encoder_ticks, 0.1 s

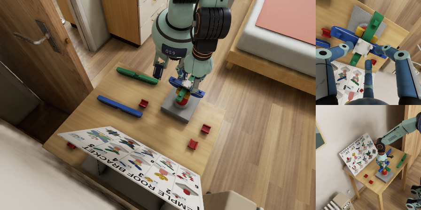R joints -15 12 110 -1 50 -56, 403 115 195, -2 2 -100, 32 95 1, 46, tips 0 -44 146, 21 12 147, -21 12 147. Torso joints 242. Camera 822 60 709, -49 -8 -87, -24 97 5
1879,2180,3299,2036,2622,1408,46,0,-44,146,21,12,147,-21,12,147,242

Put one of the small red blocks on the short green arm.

1868,2210,3223,2026,2662,1416,45,0,-44,146,21,12,147,-21,12,147,242
